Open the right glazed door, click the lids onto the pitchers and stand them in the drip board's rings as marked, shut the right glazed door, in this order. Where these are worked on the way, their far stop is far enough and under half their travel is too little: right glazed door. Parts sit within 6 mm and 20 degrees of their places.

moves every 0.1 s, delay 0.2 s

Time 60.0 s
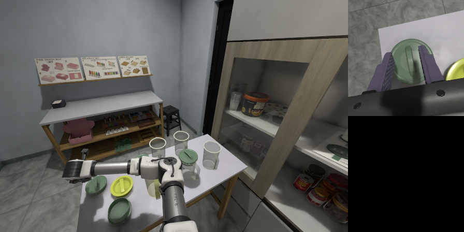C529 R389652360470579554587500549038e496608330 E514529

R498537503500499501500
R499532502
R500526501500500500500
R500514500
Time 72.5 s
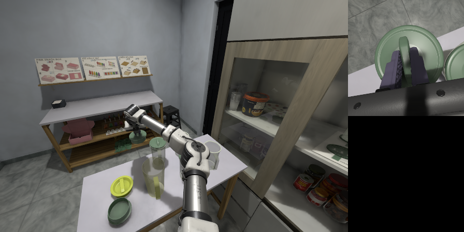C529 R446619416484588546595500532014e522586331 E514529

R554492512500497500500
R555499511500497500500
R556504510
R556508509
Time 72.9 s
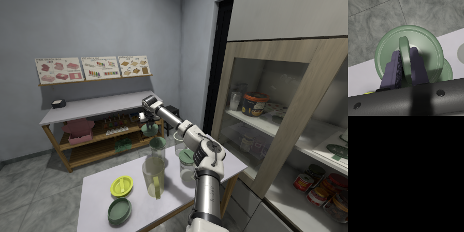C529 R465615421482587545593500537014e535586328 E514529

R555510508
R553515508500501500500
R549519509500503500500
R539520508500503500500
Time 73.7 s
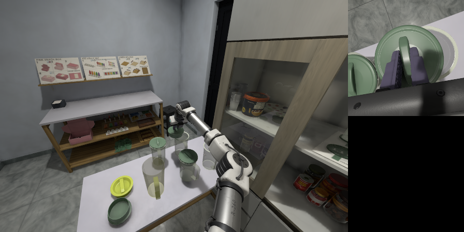C529 R503626428483587546594500534014e551592320 E514529

hold
R509501503
R518502507
R520505507
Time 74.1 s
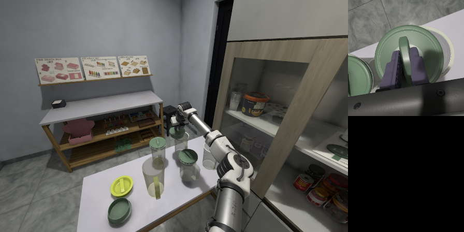C529 R505626428484587546594500534014e551592320 E514529

R514508506
R508509503
R502509501e499509500
R500509500e499509500
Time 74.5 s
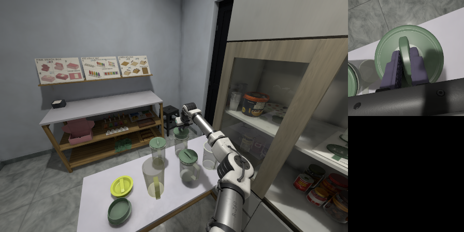C529 R511629431483587546594500534014e551593320 E514529

R500508500
R500504500
R500502500
hold
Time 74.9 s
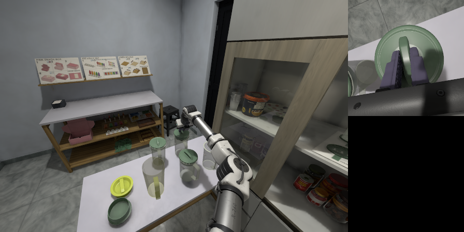C529 R512632431483587546594500534014e551596320 E514529

hold
R500505500
R500511500
R500515500
R501514500
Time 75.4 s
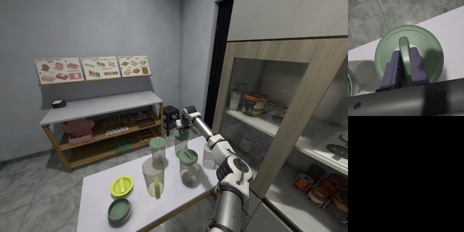C529 R511635431483587546594500534014e551597320 E514529

R501514500
R501515500
R501516500
hold
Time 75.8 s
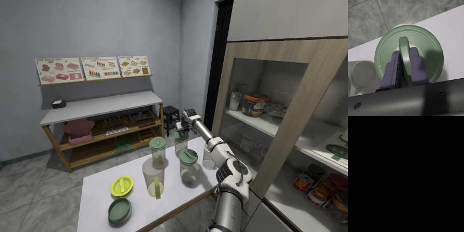C529 R512638431483587547594500534014e551600320 E514529

R501511500
R501506500
R501501500
R501498500
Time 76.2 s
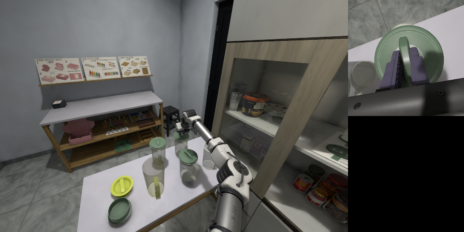C529 R512637431483587547594500534014e551599319 E514529

R501497500
R500497500
hold
hold
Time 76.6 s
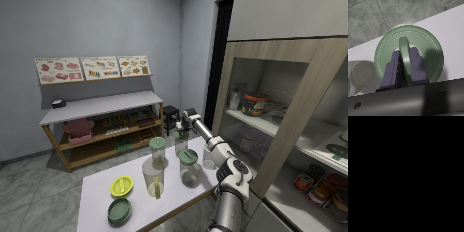C529 R512637431483587546594500534014e551598319 E514529

R500502500
R500504500500500500524
hold
R500502500
hold
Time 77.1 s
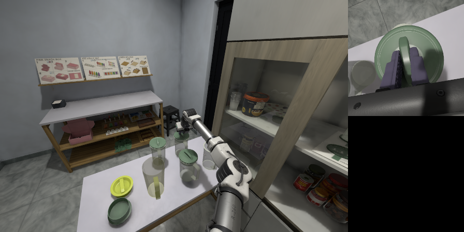C529 R512637431483587546594500534014e551599320 E514529

hold
R500502500
hold
hold
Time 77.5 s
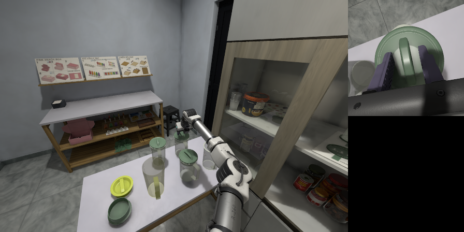C529 R512637431483587546594500534038e551599319 E514529

R500487500
R497472498
R484469487500501500500
R469479475500503500503
R461489469501503500500
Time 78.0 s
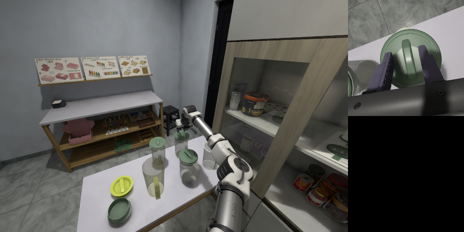C529 R507628427484587546594500533038e552595319 E514529

R458495467501502500500
R456499466
R456500466
R456501466
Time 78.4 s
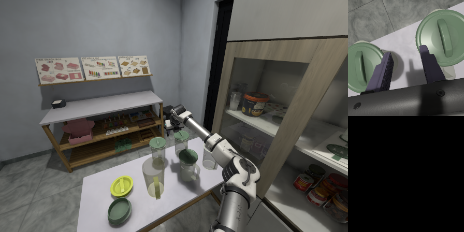C529 R492626415485587548595500530041e555595317 E514529

R456502466501499501503e495505503
R455503466501497501500e493506504
R456505466501496500500e489507506
R456506467501496500500e487506507
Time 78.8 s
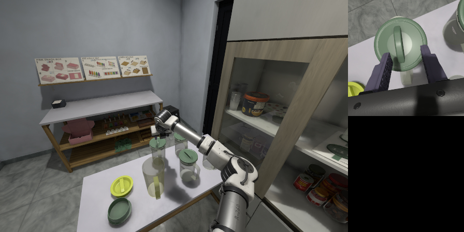C529 R473626400484586548595500532044e553596318 E514529

R456509466500496500500
R457512466500495501500
R458514466501494501500
R459517465501494501500
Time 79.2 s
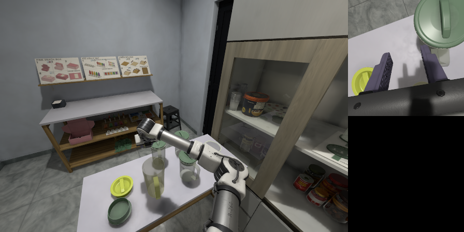C529 R453631384480585548592500538044e547599321 E514529

R461520465501495500500
R464525466501496500500
R467529467
R471533469
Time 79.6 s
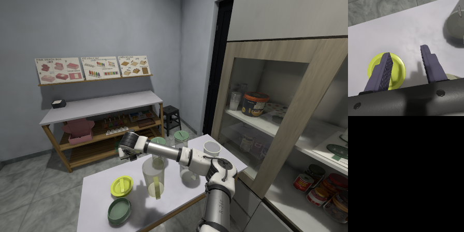C529 R439639371477584548590499544044e540603324 E514529

R475535472501501501500
R483533479
R490527487500501500500
R496515494500501500500
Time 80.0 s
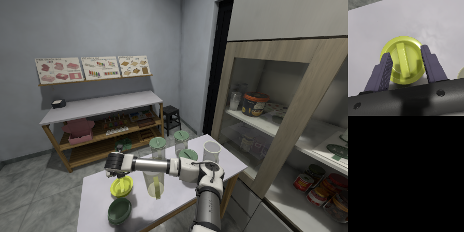C529 R429653359476584549590500544044e533611325 E514529

R499505498
hold
hold
R498515504
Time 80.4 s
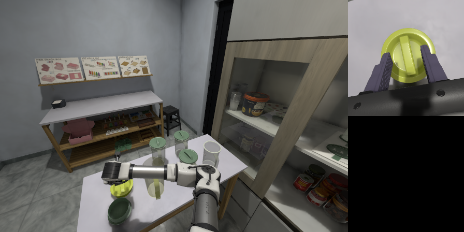C529 R428656358476584550590500543044e532613325 E514529

R495530507500499500500
R494538507
R495538506500499500500
R498533503
